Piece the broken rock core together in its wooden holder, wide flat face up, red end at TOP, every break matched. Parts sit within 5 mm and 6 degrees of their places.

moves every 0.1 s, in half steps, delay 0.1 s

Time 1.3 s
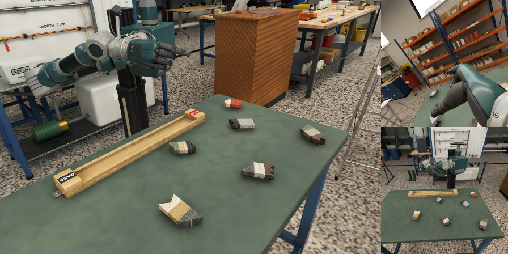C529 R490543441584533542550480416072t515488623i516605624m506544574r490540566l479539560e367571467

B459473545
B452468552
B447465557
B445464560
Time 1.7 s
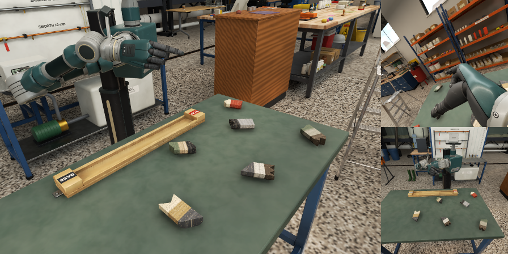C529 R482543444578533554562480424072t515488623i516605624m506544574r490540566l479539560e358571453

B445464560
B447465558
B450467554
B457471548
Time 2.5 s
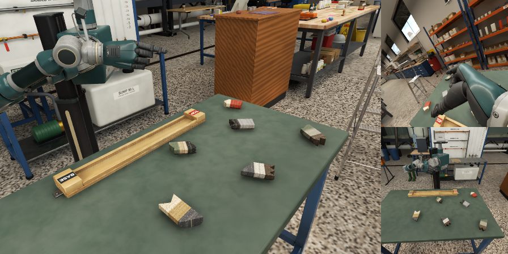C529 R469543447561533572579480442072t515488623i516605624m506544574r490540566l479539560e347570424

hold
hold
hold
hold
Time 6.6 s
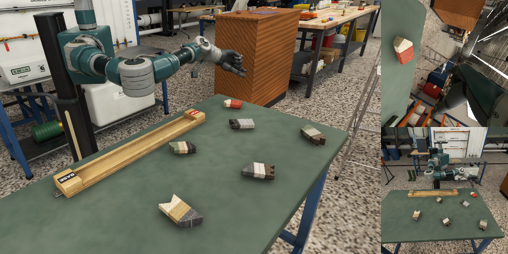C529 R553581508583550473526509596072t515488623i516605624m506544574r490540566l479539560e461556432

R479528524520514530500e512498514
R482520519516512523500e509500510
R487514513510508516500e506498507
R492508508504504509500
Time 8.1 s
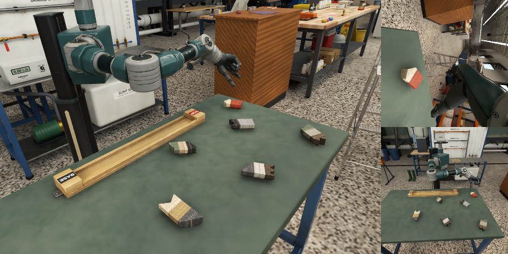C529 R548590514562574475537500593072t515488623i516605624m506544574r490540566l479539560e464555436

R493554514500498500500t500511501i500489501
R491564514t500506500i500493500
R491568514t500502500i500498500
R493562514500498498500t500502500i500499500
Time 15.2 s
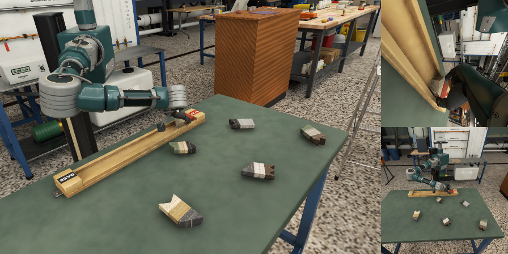C529 R490614475547573549427500569031t514514624i515575625m506545563r490543556l478542551e415558406

Rt500499500i499502500
Rt500498500i500502500
Rt500495500i500507500m500500502r500500501l500499501
Rt501490500i501512500m500499506r500498503
Rt501492500i501511500r500499506l501498505
Rm500500506r500499504l501499503
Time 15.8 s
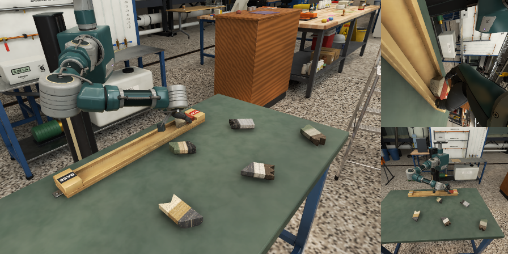C529 R490614475547573549427500569040t514508624i514583625m506544565r490541557l478541552e415558406

Ri500503500m500500506r500500503l501498506
R498496500r500500502
R498482500r500500502l500499504
R498462500m500500501r500500502
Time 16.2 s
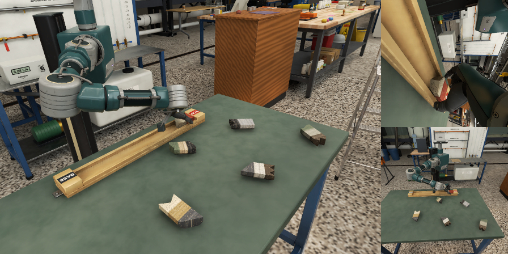C529 R490614475547573549427500569049t515503624i515590625m506544573r490540562l479539557e415558406

R497440497500502500500m500500501r500500502
R497428486500506502500r500500502
R497440455499518502500r500500502
R496464425499532502500
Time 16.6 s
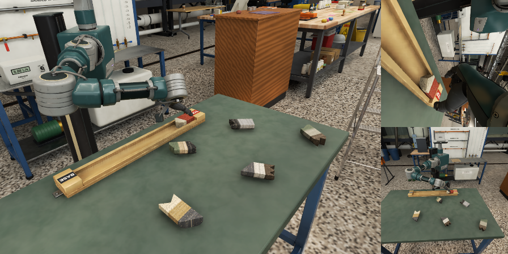C529 R490603474548573549429500570049t515503624i515590625m506544574r490540565l478539559e412557405

R494482409499538502500
R494494407497540503500
R498498408497540503500
R498498408497540505500
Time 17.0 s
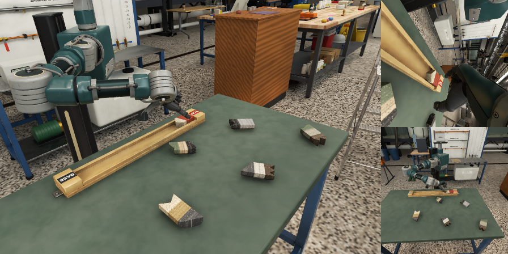C529 R489598453558575532452500588049t515503624i515590625m506544574r490540566l478539559e396553404

R496496408497540505500
R496496408497540503500e455496503
R496496408499540502500e460502504
R498496408499540504500e466500504
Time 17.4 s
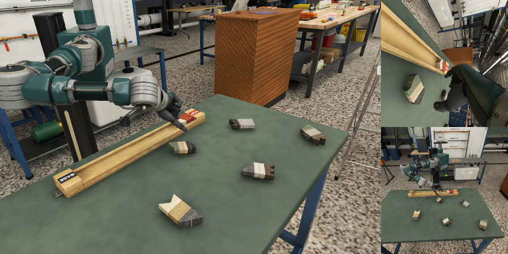C529 R489598435562577516475500597049t515503624i515590625m506544574r490540566l478539559e389552404

R498498406499540504500e474496504
R498498408499538504500e481490505
R498496408499538504500e484496502
R498496408499540504500e490498502
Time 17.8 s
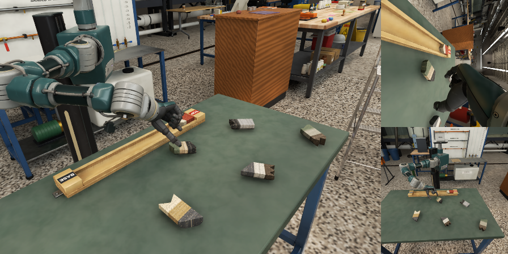C529 R489598414561579498504499600049t515503624i515590625m506544574r490540566l478539559e383551405

R500496407499540502500
R498500408499540504500
R501494409501540504500
R501496409501540504500
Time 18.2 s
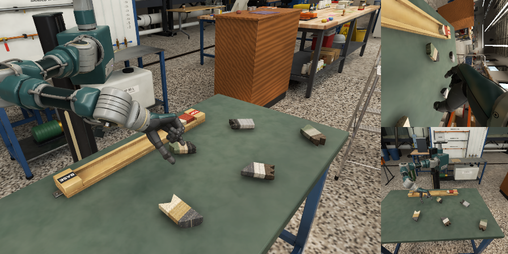C529 R489597393556581482532500595049t515503624i515590625m506544574r490540566l478539559e381550406

R500498407501540504500
R500500407500540502500
R500502416500536502500
R500504424500532502500
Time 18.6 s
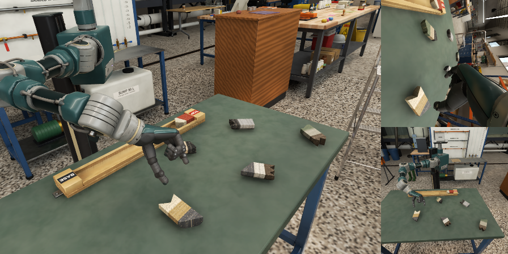C529 R489597371545583467560499580049t515503624i515590625m506544574r490540566l478539559e385550405

R500504442500526502500
R500502459499520502500
R500498482
R499498494
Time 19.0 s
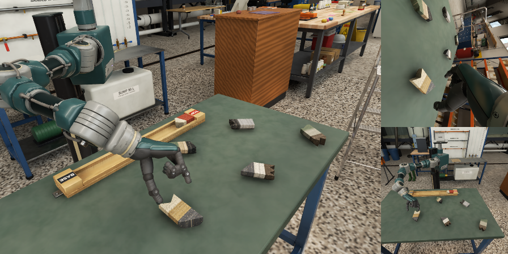C529 R489598359537584461573500568049t515503624i515590625m506544574r490540566l478539559e388550404

R499498502500500500500
hold
hold
hold
hold
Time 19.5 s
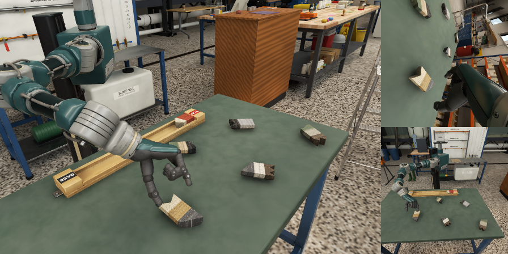C529 R489598358537584460573500568049t515503624i515590625m506544574r490540566l478539559e388550404

R499514506
R503530512
R506544515
R506550517
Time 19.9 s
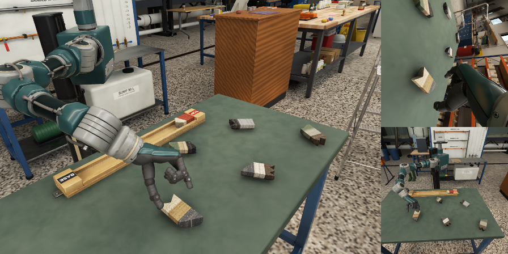C529 R489603360537584460573500568049t515503624i515590625m506544574r490540566l478539559e388551404

R504548516
R503542512
R502534508
R499526504
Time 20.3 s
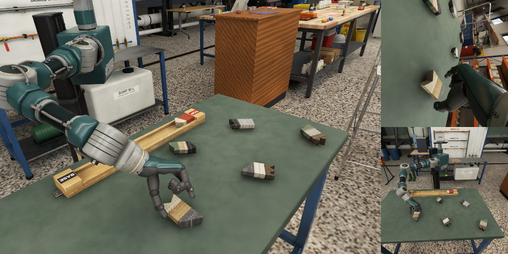C529 R491613362537584460573500568049t515503624i515590625m506544574r490540566l478539559e389551404

R497518503
R499512502
R499506502
hold
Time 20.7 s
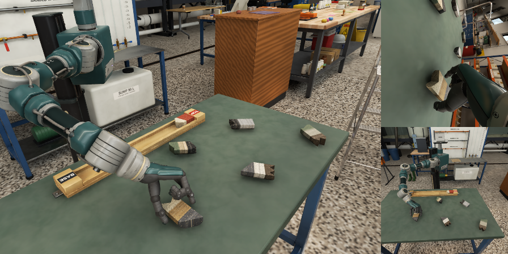C529 R491617362537584460573500568049t515503624i515590625m506544574r490540566l478539559e391552404

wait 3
Rt500506500i500494500
Rt500511500i500489500
Rt500512500i500488500
Rt500511500i500489500
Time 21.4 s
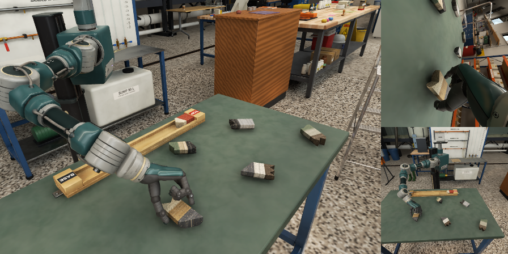C529 R491617362537584460573500568042t515508624i515585625m506544574r490540566l478539559e391552404

Rt500502500i500497500
Rt501506499i501493499m500500498r500500498l501501499
Rt501512498i501488498m500500497r500500497l501501497
Rt501513498i501487498m500500497
R499490504t500515498i501485498m500500497r500500497
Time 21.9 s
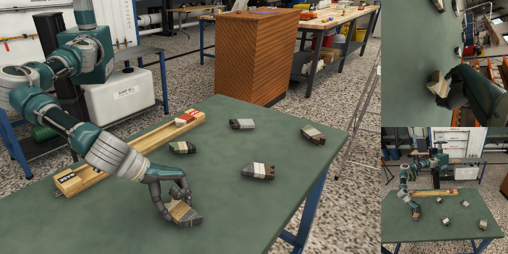C529 R491617362537584460573500568029t515516624i515577625m506544573r490540564l479540558e391552404

R499476504m500500497r500500497l500500498
R499456504m500500497l500500498
R497438505m500500497r500500497l500501498
R495430520500508500500
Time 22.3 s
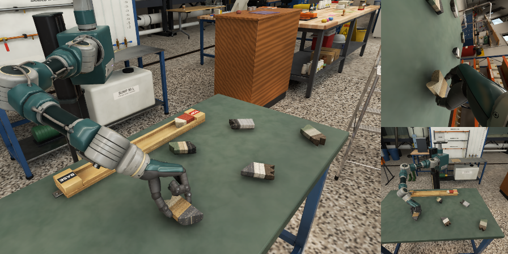C529 R491611362537584460573500568029t515516624i515576625m506544569r490540561l479540555e389551404

R493434547500520500500m500500497r500501497l500501498
R491452572498530500500
R489474583498536499500m500500497r500501498l500501498
R489490583500536498500
